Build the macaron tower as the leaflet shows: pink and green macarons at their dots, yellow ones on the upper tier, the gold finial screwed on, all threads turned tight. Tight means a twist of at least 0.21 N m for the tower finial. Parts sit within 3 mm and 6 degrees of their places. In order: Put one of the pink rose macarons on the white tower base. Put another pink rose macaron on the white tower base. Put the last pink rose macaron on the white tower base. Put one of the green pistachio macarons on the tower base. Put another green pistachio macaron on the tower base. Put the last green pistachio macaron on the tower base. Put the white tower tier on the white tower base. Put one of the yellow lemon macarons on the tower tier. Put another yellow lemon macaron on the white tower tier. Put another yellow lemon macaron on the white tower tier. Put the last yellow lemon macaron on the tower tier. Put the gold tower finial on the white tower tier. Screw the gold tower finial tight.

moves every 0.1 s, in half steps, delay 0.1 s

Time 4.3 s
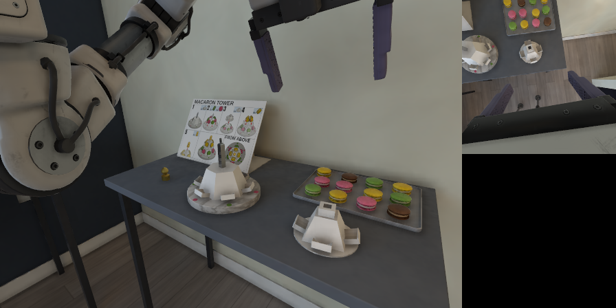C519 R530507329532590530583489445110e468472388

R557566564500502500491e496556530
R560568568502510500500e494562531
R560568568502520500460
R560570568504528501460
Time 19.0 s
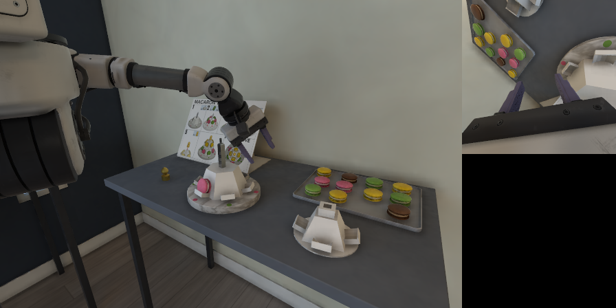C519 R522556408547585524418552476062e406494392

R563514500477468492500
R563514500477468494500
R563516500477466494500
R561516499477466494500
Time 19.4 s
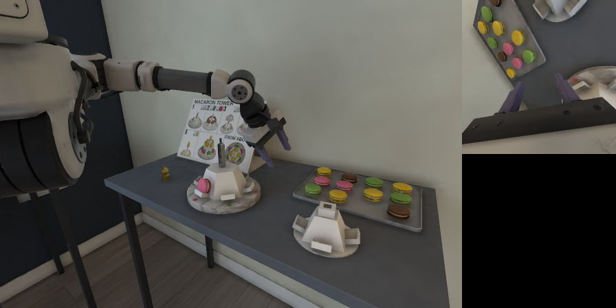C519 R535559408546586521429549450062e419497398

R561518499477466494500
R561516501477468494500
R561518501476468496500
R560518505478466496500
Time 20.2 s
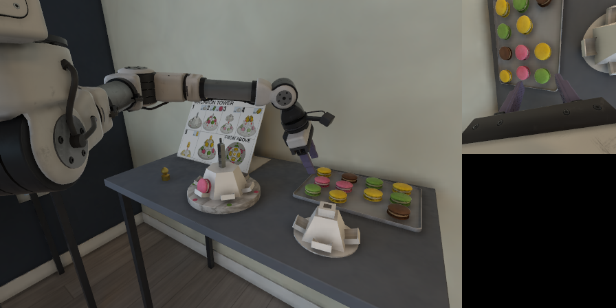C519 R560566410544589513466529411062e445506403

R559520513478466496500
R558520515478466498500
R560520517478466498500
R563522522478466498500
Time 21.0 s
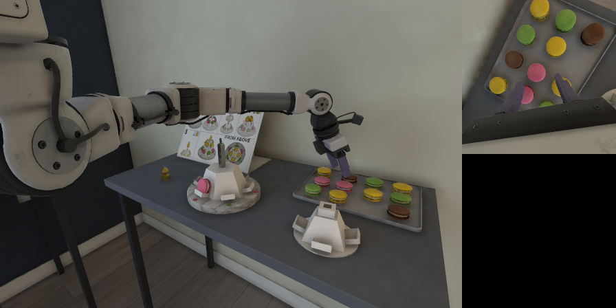C519 R584575417542591505509501400062e471517399

R515530509500498500500
R505520505
R502510502
hold
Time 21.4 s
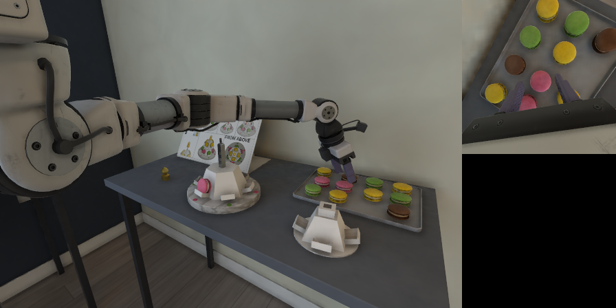C519 R588581420542591505512500401062e476520397

hold
hold
hold
R500508500
R502518498
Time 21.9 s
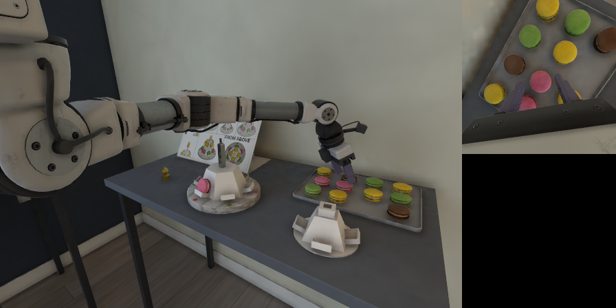C519 R588582420542591505512500401062e476521397

R504530499
R506536499
R504534501
R504528501
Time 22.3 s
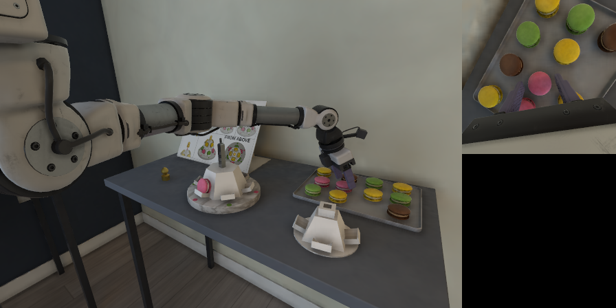C519 R589587419542591505512500401062e477523397

R502518500
R502512500
hold
hold
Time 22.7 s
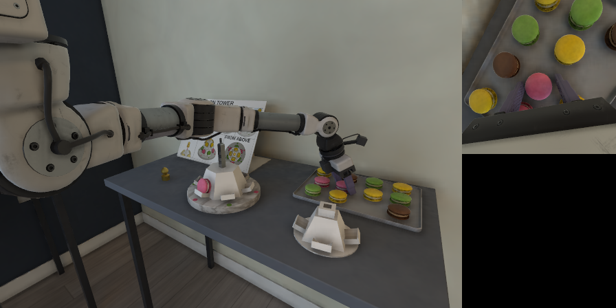C519 R589591419542591505512500401062e478526396

hold
R500500500500502500482
hold
R500500500500500500500
hold
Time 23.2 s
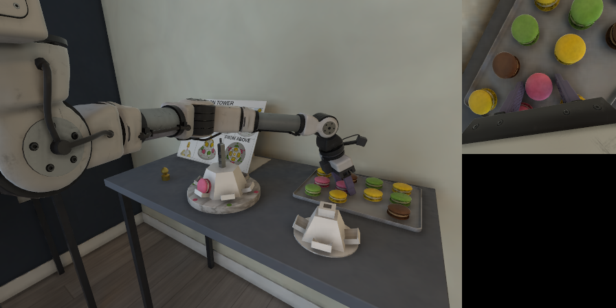C519 R590592420542591505511500401062e478526396

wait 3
R500500500500500500494
hold
hold
R500494500
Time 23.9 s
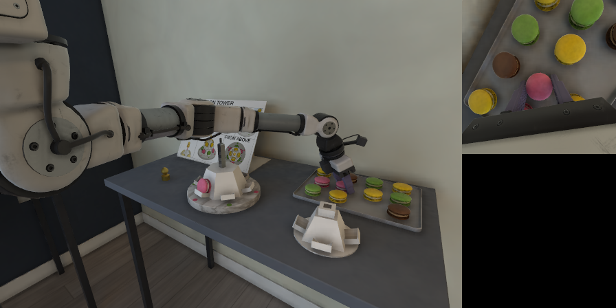C519 R590592420542591505512500401047e478526396

R500488500
R500474500
R498460500
R489436502501502504500
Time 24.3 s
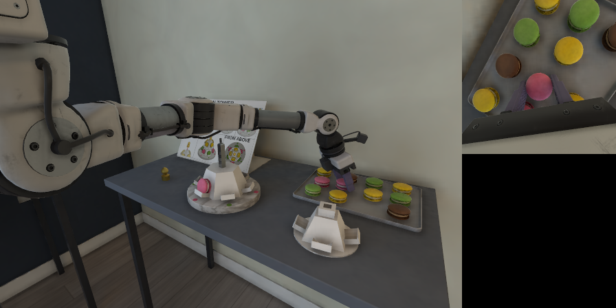C519 R590588419542591505512500401047e478525396

R479420502504504513500
R461420501508506524500
R445432500510510532500
R427454498511510539500
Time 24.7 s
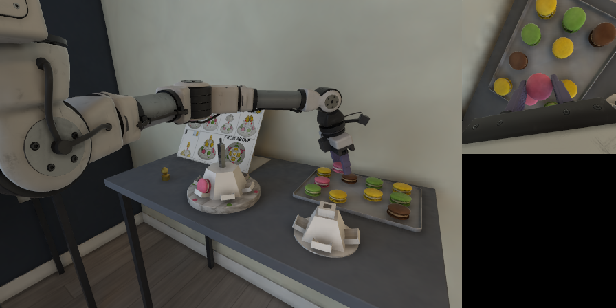C519 R584574420532594507508505400047e477515397

R417472498509510540500
R409488495509512540500
R408496493508512542500
R406500492506512542500
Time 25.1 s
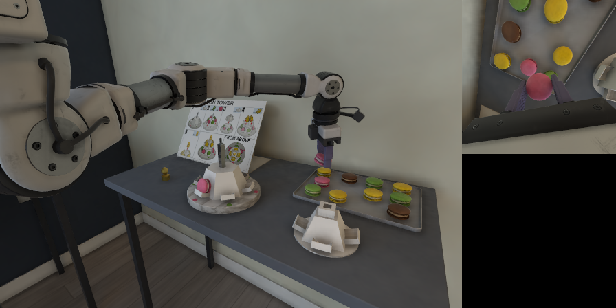C519 R567568419507599512497512401047e475505397

R408502491506512542500
R406500492504512542500
R406498492504512542500
R405494496504510542500
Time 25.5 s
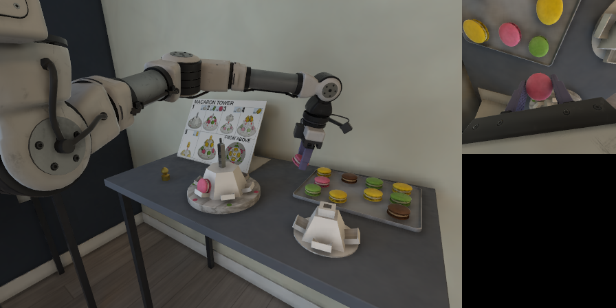C519 R549568417481597517485514402047e472500397

R407494497502510541500
R407492497502510543500
R407494499500510543500
R408498501500510543500
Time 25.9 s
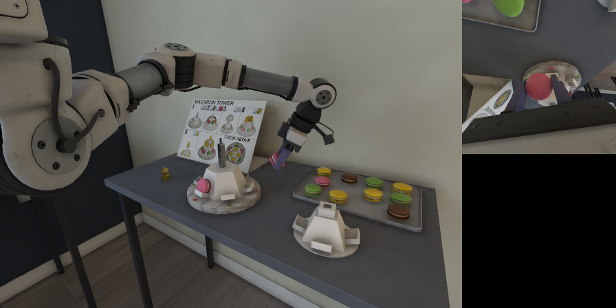C519 R530567416456587521474510404047e469496397

R410502501500508541500e495476495
R420514503500506535500e501478494
R434524506499504526500e496488497
R456536506499504516500
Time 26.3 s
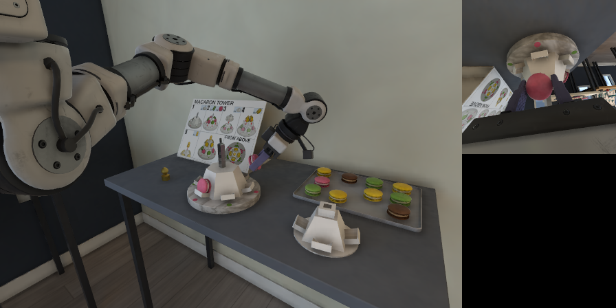C519 R513568416437574524467502406047e467491396

R477536506
R489528502500500502500
R496518501
R498510500
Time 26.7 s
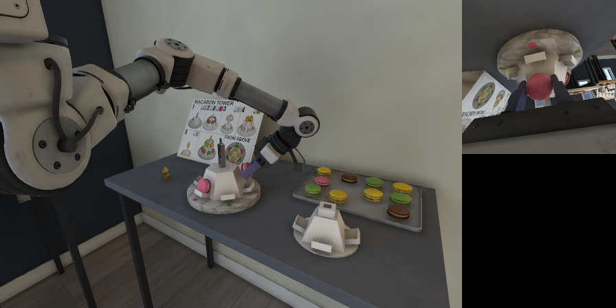C519 R509575417433571524466500406047e467493397

R500504500
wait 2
R498502502
R494508501
R488518500498500500500
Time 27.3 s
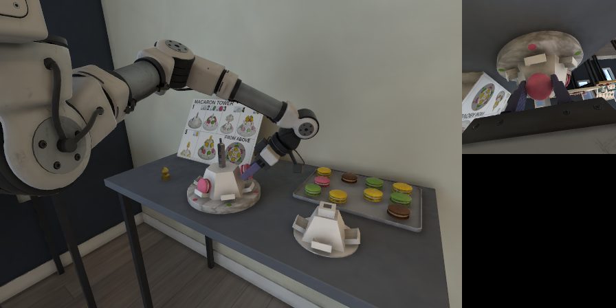C519 R509575417434571524466500406047e467494397

R488524500
R492526500
R500524498
R505522497
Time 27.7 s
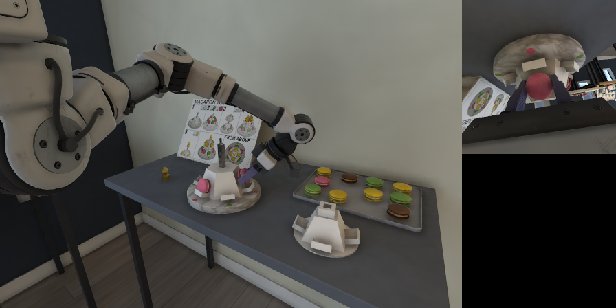C519 R506580417434571523466499406047e466496398

R507516497
R504512499
hold
R502504500
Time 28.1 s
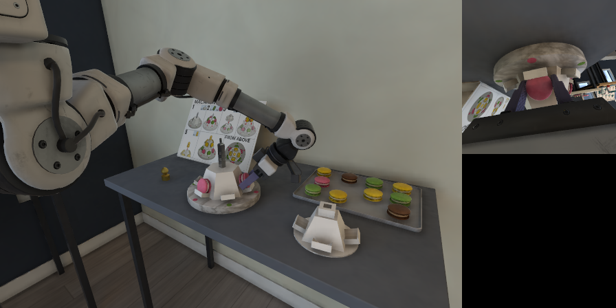C519 R507583417434571523466499406047e467499398

hold
hold
hold
R500502498500500500515
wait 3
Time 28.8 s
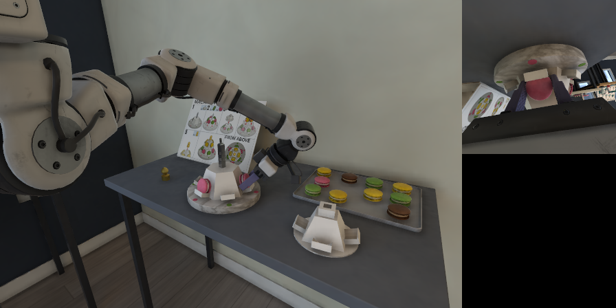C519 R507583417433571524466499406047e468499398

R500500500
hold
R502498500
R504496499
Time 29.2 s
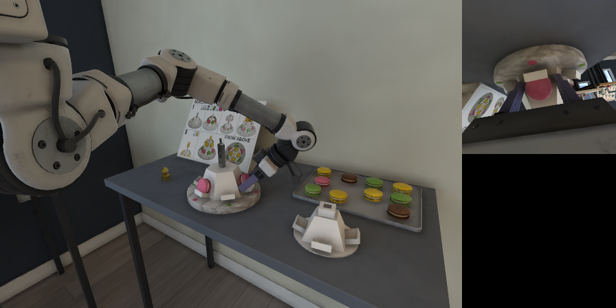C519 R507584417434571523466499406062e468499398

R511488496
R520478494
R533466488501500496500
R548454485503498493500
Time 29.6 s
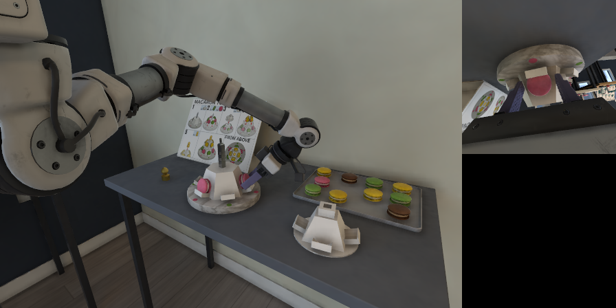C519 R510581416434571524466499406062e469498398

R554452486507494483500
R551464491511490474500
R545478498514488468500
R542484502515488464500
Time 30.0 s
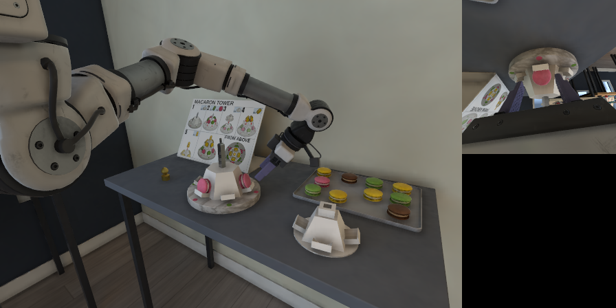C519 R520573413442578525471509405062e471494396

R544488504513488464500
R545492509513486464500
R545496511511486463500
R544500513511486463500
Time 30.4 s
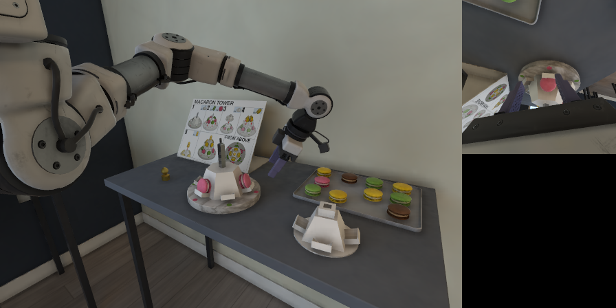C519 R529570415460587529485524404062e468491396

R544504514509486463500
R544508516509484463500
R544510516507484463500
R544512516507484463500
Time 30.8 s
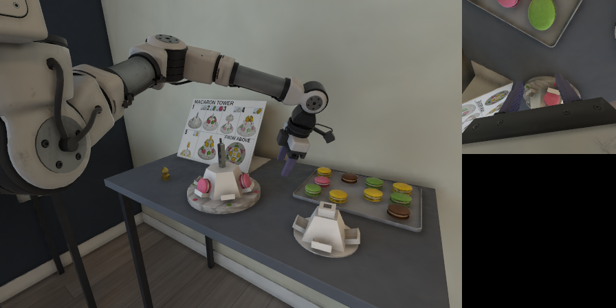C519 R538571418480593531502532405062e464491397

R544514516505484462500
R544514514505486462500
R544512514504486460500
R542512514503484462500
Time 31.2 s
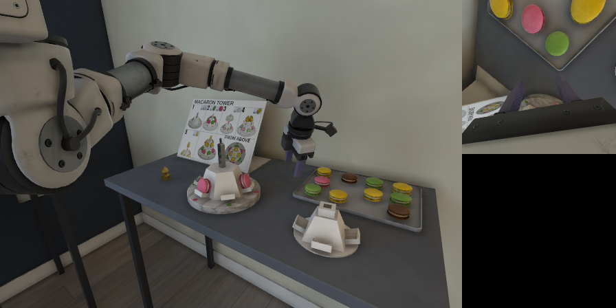C519 R547574421500594534521533408062e461494399

R544510513501484462500
R545506511501486462500
R545504509499486461500
R547500509497486461500
